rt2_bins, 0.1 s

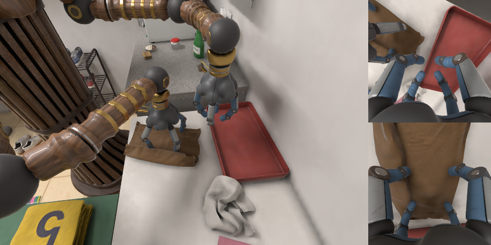R 583 -57 841, 0 -4 -100, 58 82 -3, 133, tips 0 -75 178, 74 0 179, 0 78 178, -74 0 178. L 766 11 963, 0 0 -100, 0 100 0, 44, tips 0 32 179, 32 0 179, 0 -32 179, -32 0 179. Base. Camera 834 -444 1419, -26 62 -74, 94 33 -5

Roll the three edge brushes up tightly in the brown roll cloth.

0 128 127 128 128 128 128 71 128 126 128 129 128 128 128 129 128 127 128 128 128 128 128 128 128 128 197 128 128 128 128 128 128 128 128 128 128 128 128 128 128 128
